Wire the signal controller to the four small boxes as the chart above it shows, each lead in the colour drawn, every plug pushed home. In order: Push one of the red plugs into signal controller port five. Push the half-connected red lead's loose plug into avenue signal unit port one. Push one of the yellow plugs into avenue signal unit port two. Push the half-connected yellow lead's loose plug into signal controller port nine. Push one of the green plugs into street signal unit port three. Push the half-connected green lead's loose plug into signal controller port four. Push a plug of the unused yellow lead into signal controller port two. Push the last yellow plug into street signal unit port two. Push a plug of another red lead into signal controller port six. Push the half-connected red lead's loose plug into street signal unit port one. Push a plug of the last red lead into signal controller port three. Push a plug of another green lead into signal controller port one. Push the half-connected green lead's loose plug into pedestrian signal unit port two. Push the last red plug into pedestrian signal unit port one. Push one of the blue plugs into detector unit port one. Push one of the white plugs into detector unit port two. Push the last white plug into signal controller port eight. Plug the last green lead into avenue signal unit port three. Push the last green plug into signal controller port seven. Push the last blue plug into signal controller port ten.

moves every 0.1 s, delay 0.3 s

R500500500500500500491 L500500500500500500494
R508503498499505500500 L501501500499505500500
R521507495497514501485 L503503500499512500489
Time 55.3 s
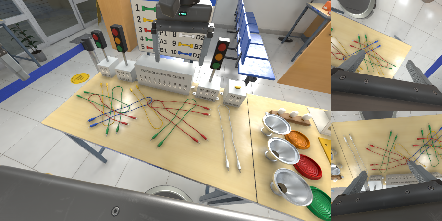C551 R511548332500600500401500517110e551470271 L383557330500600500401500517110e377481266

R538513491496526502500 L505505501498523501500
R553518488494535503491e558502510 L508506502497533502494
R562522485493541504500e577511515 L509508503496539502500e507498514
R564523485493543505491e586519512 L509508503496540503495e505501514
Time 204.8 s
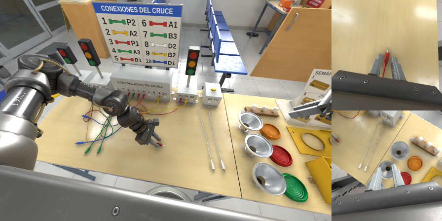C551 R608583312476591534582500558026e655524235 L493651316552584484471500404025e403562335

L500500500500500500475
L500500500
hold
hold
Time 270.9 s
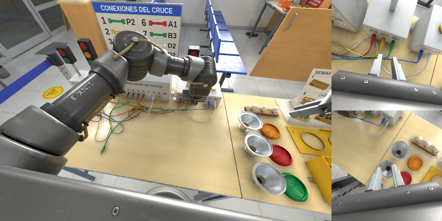C551 R609582312476591534582500558026e656524235 L533628366499588547600499503025e479541332

L442502479500457502500e504481494
L441503478500457502500e497486498
L443503477500458502500e489491503
L444503477500458502500e482495507
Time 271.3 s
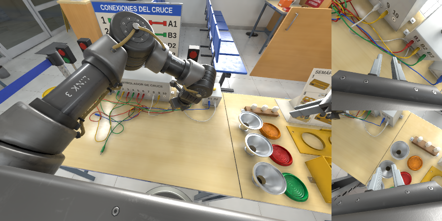C551 R608582312476591534582500558026e655524235 L510629358473588540582499557025e480531329

L445503476500457502500e475496510
L445503476500457502500e467499513
L446503476500458502500e464497512
L446503475499457501500e454499513
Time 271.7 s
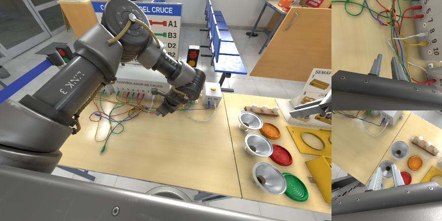C551 R609582312476591534582500558026e655524235 L487630349454587519538500593025e473528332

L448503475499458501500e445502513
L449503475499458501500
L449503475499458502500
L450503476499458501500
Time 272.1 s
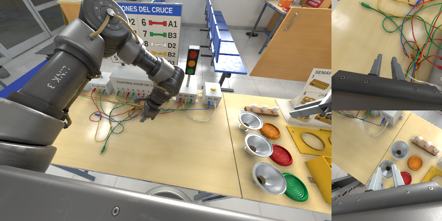C551 R608582312476591534582500558026e655524235 L466631340450586491481499598025e455528337

L451503476498458501500
L452503477498459501500
L453504479499459501500
L459510481499464501500
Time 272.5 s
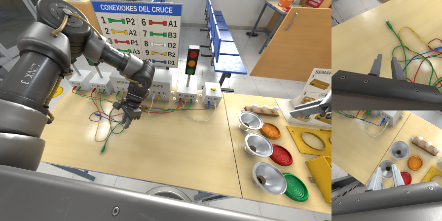C551 R609582312476591534582500558026e656524235 L445633330463585463430500571025e425532339

L467516485499471500500
L481520491499482500500
L493519497
L500512499
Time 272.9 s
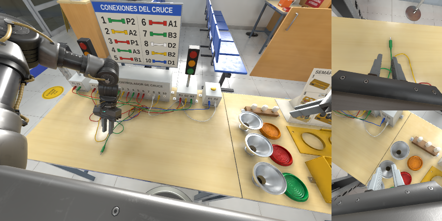C551 R609582312476591535582500558026e656524235 L428636322486584448403500525025e395538331

hold
hold
hold
hold
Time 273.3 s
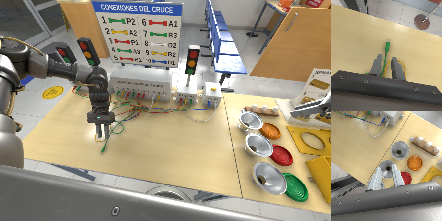C551 R609582312476591534582500558026e655524235 L424642321492584446401500514025e392542330

L499504492
L498509483
L496515476e484518493
L495519476e485522493
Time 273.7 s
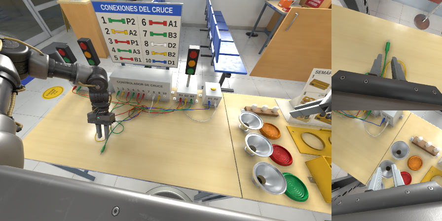C551 R609582312476591534582500558026e656524235 L424642321492584446401500514025e392543330

L497519483500499500500
L499516493
L500509499
hold
